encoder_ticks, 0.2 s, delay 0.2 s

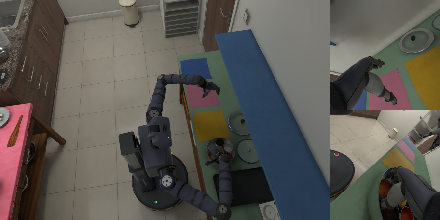R joints 105 47 -109 118 117 -46 -36, 408 -74 821, 0 0 -100, -7 100 0, 46, tips 15 5 124, 15 88 126, 6 44 72, -10 40 62, -21 39 56. L joints 84 69 -58 110 73 -86 37, 530 340 953, 0 0 -100, -100 0 0, 96, tips 15 12 123, 21 -106 124, 4 -106 125, -13 -107 122, -28 -104 102. Torso joints 518. Base. Camera 52 -527 2378, 7 50 -86, 97 -23 -6
3248,2583,810,3392,3374,1521,1644,46,15,5,124,15,88,126,6,44,72,-10,40,62,-21,39,56,2999,2833,1389,3300,2883,1065,2473,96,15,12,123,21,-106,124,4,-106,125,-13,-107,122,-28,-104,102,518,0,0,2048

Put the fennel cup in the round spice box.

3250,2584,813,3392,3377,1517,1645,43,15,9,124,15,86,126,6,44,74,-10,40,64,-21,39,60,2999,2833,1389,3300,2883,1065,2473,96,15,12,123,21,-106,124,4,-106,125,-13,-107,122,-28,-104,102,518,0,0,2048
